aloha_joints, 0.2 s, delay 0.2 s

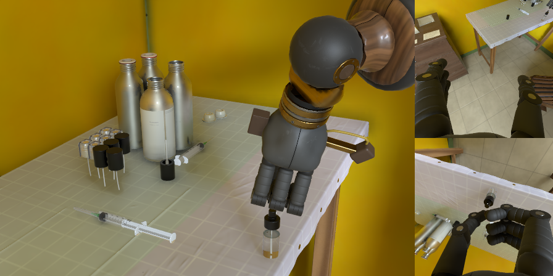R joints -20 35 109 10 -87 -50, 346 -482 113, 5 -38 -93, 48 82 -31, 0, tips 0 0 146, 23 11 109, 0 12 108, -23 11 109. L joints 34 29 58 79 -89 -2, 662 337 293, 28 -77 -58, -96 -26 -12, 126, tips 0 76 145, 23 -74 147, 0 -74 147, -23 -74 147. Torso joints 906. Camera 605 60 455, -27 -88 -40, -96 30 -1
[0.591, 0.514, 1.008, 1.372, -1.553, -0.036, 1.00, 0.000, 0.076, 0.145, 0.023, -0.074, 0.147, 0.000, -0.074, 0.147, -0.023, -0.074, 0.147, -0.349, 0.607, 1.898, 0.180, -1.523, -0.875, 0.00, 0.000, 0.000, 0.146, 0.023, 0.011, 0.109, 0.000, 0.012, 0.108, -0.023, 0.011, 0.109, 0.906]

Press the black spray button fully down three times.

[0.590, 0.514, 1.008, 1.372, -1.553, -0.037, 1.00, 0.000, 0.076, 0.145, 0.023, -0.074, 0.147, 0.000, -0.074, 0.147, -0.023, -0.074, 0.147, -0.364, 0.665, 2.000, 0.231, -1.606, -0.827, 0.00, 0.000, 0.000, 0.145, 0.023, 0.011, 0.109, 0.000, 0.011, 0.108, -0.023, 0.011, 0.109, 0.907]
